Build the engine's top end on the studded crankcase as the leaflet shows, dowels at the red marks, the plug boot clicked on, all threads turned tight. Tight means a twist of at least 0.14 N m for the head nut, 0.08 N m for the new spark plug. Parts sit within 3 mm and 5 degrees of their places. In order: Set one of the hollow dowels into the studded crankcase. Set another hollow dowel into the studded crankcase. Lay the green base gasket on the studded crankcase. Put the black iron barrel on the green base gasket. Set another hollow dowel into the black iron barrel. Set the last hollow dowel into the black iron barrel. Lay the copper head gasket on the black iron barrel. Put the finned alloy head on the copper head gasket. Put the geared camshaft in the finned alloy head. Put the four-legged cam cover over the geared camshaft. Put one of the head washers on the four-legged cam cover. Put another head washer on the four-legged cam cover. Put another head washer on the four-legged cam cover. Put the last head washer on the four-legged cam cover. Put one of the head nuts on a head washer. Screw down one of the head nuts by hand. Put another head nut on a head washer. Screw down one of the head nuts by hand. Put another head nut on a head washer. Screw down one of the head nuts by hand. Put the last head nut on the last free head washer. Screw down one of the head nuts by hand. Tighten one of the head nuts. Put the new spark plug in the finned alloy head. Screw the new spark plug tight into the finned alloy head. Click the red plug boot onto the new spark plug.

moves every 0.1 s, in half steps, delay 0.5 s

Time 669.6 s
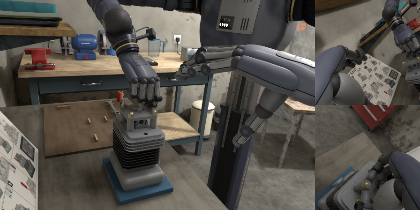C522 R496557398499600501573501431011t517528606i517565608m506543574r490540566l478539559e449488483 L524529334449576540560565453096t515512623i521394624m504393625r487393621l472397603e613525355

Rt500502500i501495500
Ri500499499
Rt500502500
Rt500503500
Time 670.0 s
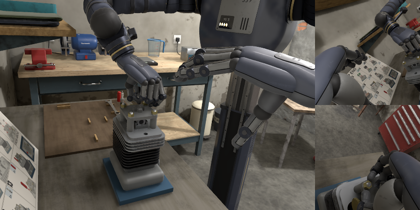C522 R497557398500600500593500463008t517530606i518563608m506543574r490540566l478539559e451496478 L524529333449576540560565453096t515512623i521394624m504393625r487393621l472397603e613524355

Rt500504498i501493497
Rt501511494i502486493m500500497r500500497l501500498
Rt502517489i504480488
R498500499500506500500t502517489i504480487m500500497r500500497l501500497
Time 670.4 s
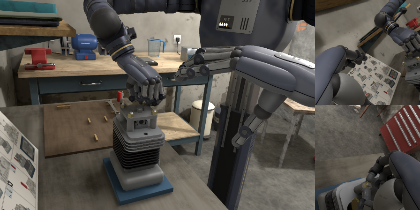C522 R497557398500600500593500463002t518534606i519560609m506543574r490540566l478539559e451496478 L524529334449576540560565453096t515512623i521394624m504393625r487393621l472397603e613524355

R496500499500514500500t503518488i505480486m500500497r500500497
R496502499499526502500i504480487m500500497l501500498
R494502498499538502500m500500497r500500497l500501498
R492502498500544500500t502518489m500500497l500500498
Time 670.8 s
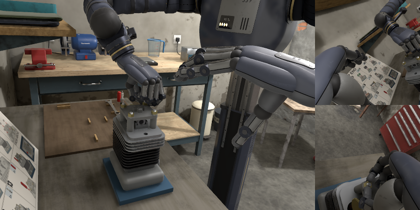C522 R497557398500600500593500463001t518536606i518560608m506543574r490540566l478539559e451496478 L524529334449576540560565453096t515512623i521394624m504393625r487393621l472397603e613524355

R494502498500544500500t502517489i504481488m500500497r500501497l500500498e493482523
R494502498500536500500m500500497l500501498
R494502498500526500500t501516490i503482489m500500497r500501498l500501498
R494502498500514500500i504482489m500501498r500501498
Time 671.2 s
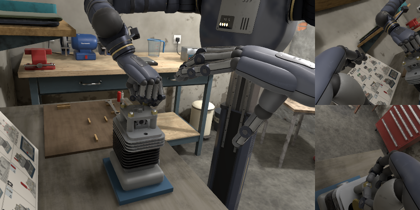C522 R497557398500600500589500454001t518536606i518559608m506543569r490540561l479539556e450495480 L524529334449576540560565453096t515512623i521394624m504393625r487393621l472397603e613524355

Rt501515490l500501499
Ri503483489m500501499r500501499l500501499
hold
Rt500515491r499502499
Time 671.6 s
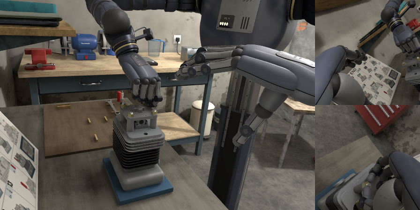C522 R497557398500600500573501431001t518536606i518559608m506543566r490541559l479540553e449492484 L524529334449576540560565453096t515512623i521394624m504393625r487393621l472397603e613524355

Ri503484490
hold
hold
hold
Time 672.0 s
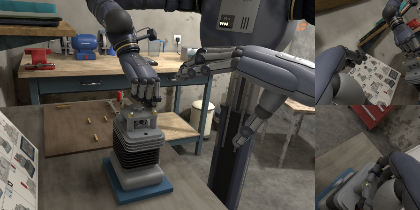C522 R497557398500600500567501425001t519535606i518559608m506544563r490542556l478542551e449491485 L524529334449576540560565453096t515512623i521394624m504393625r487393621l472397603e613524355

R494502500500508500500
R494502500500518500500e499488504
R494502500500530500500
R493502502500540500500
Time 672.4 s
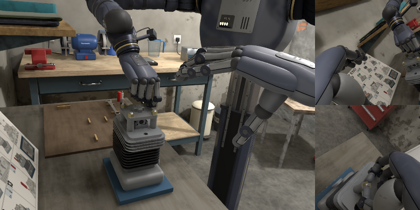C522 R497557398500600500567500425001t519536606i519559608m506545563r490543556l478542551e449491485 L524529334449576540560565453096t515512623i521394624m504393625r487393621l472397603e613524355

R491502501500544500500
R491502501500542500500
R493502502502534501500
R493502502502524501500e501502498
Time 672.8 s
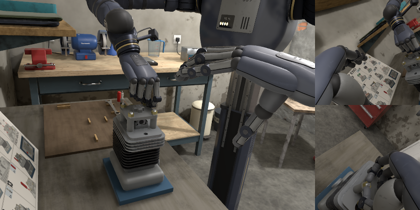C522 R497557398500600500562500421001t518536606i520559608m506545563r489543556l478542551e449490486 L524529334449576540560565453096t515512623i521394624m504393625r487393621l472397603e613524355

R493502502500514500500
hold
hold
hold
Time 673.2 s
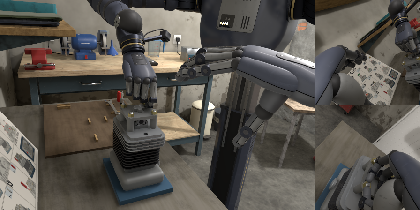C522 R497557398500600500536500407001t518536606i520559608m506545563r489543556l478542551e448489487 L524529334449576540560565453096t515512623i521394624m504393625r487393621l472397603e613524355

Rt501511494i501487493
Rt500504498i500495498
R492502500t500499500i501501500
Rt500497500i501502500
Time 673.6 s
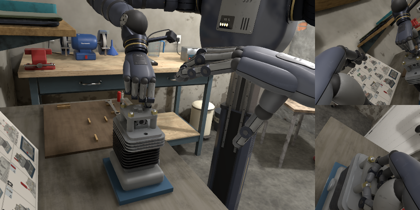C522 R497557398500600500525500403001t518536606i520559608m506545563r489543556l478542551e448490488 L524529333449576540560565453096t515512623i521394624m504393625r487393621l472397603e613524355

Rt500496500i501504500
R497500501t500496500i500504500
Rt500496501i499506500m500499505r500498504l501498502
Rt499497500i498506499m500498507r500499503l500499503
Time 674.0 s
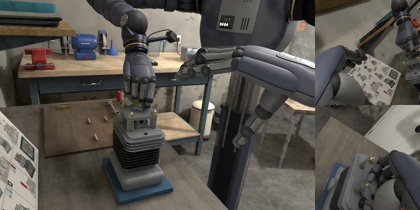C522 R497557398500600500525500403001t518536606i518559608m506545563r489543556l478542551e448490487 L524529333449576540560565453096t515512623i521394624m504393625r487393621l472397603e613524355

Rt499498500m500498508r500498507l501498506
Ri498503500m500500506r500500504
Ri498502500m500501504r500499503l500500502
Rm500501503r500500502l500500502
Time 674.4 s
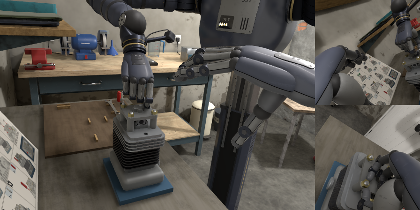C522 R496557398500600500525500403007t518532606i520562608m506545563r489543556l478542551e448489488 L523529334449576540560565453096t515512623i521394624m504393625r487393621l472397603e613524355

Ri498501500r500500502
Ri498500501r500500502l501499502
hold
Rr500499501l501500501
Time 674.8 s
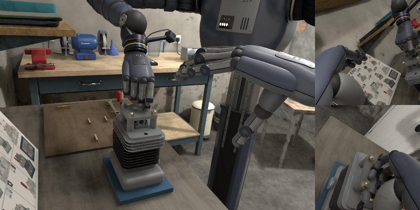C522 R496557398500600500525500403010t517529606i518567607m506542570r490541561l478540556e448489488 L524529334449576540560565453096t515512623i521394624m504393625r487393621l472397603e613524355

Rr500499501
hold
hold
Ri499500500
hold
Ri499499500
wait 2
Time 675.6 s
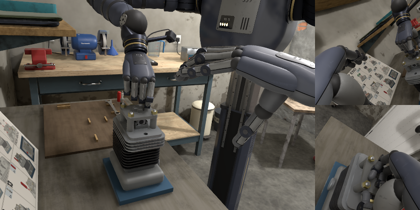C522 R497557398500600500525500403011t517529606i517566608m506543574r490540566l479539559e448489488 L524529334449576540560565453096t515512623i521394624m504393625r487393621l472397603e613524355

hold
R496502499500484500500
R496502501500464500500i499499500
R498502499502450501500
R501500498502440501500i500499500
R503500499501434498500e504534487
R504500499501424498500e510568480
R504500499500416500500
R503500499498424499500
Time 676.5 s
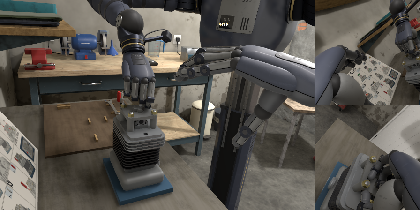C522 R496557398500600500534500406011t517529606i517566608m506543574r490540566l479539559e448488488 L524529334449576540560565453096t515512623i521394624m504393625r487393621l472397603e613524355

R503500499499444497500t500501500i500498500
R503500499500468500500t500505500i500495500
Ri501495500
R499500502500498500500i501495500
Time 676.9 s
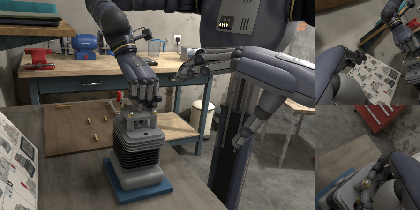C522 R496557398500600501577501437010t517529606i517565608m506543574r490540566l479539559e449495484 L524529334449576540560565453096t515512623i521394624m504393625r487393621l472397603e613524355

R497500501500500500500t500502500i500499499
R497500501i500500499
Rt500502500
Rt500503500
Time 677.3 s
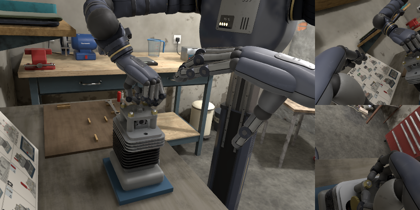C522 R497557397500600500597500474008t517530606i518563608m506543574r490540566l479539559e452499476 L524529333449576540560565453096t515512623i521394624m504393625r487393621l472397603e613524355

hold
Rt501501498i501496498
Rt501508494i502489494m500500497r500501498l500500498
Rt502515490i503482490r500500497
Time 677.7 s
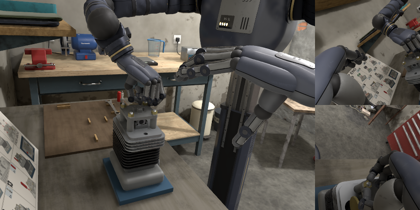C522 R497557398500600500597500476003t517534606i518562608m506543574r490540566l479539559e453499475 L524529334449576540560565453096t515512623i521394624m504393625r487393621l472397603e613524355

Rt502516490i504481488m500500497l501500497
R499500502500504500500t502517490m500500497r500500497
R497500501500512500500m500500497r500500497l501501497
R496500499500526500500i504481488m500500497
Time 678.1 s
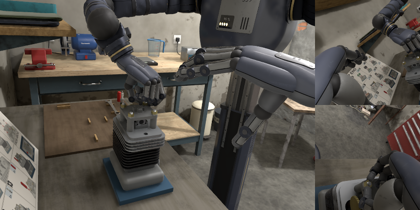C522 R497557398500600500597500475001t518536605i518562608m506543574r490540566l479539559e453499475 L524529334449576540560565453096t515512623i521394624m504393625r487393621l472397603e613524355

R495500496500538500500i504480487m500500497r500500497l500500498
R495500496500542500500m500500497l500500498e489486528
R494500498500544500500
R494500498500538500500m500500497r500501498l500501498
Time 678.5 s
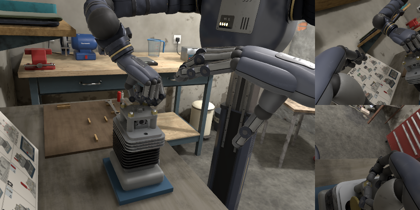C522 R497557398500600500596500473000t518537605i518561608m506544570r490540562l479539556e452499476 L524529334449576540560565453096t515512623i521394624m504393625r487393621l472397603e613524355

R495500496498526499500
R495500496498514499500
Rm500501499r500501499l500501499
R495500496500502500500
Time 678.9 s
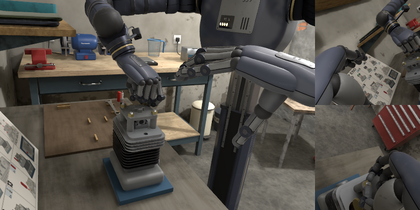C522 R497557398500600501586501448000t518537605i519561608m506544566r490540559l479540553e451498480 L524529334449576540560565453096t515512623i521394624m504393625r487393621l472397603e613524355

hold
Rr500501499
hold
R495500496500506500500
